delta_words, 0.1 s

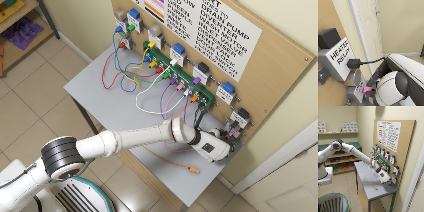R 264 1296 402, 48 72 50, 65 9 -76, 1, tips 17 51 176, 23 83 179, 9 64 89, -14 61 79, -31 60 72. Base. Camera 1368, -1 92 38, 100 1 0

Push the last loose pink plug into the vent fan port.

R right 3 down 2 away 10 tipaway 1 cw 2 tipleft 1 close 1t507524492i505473490m500499500r500500500l501499501
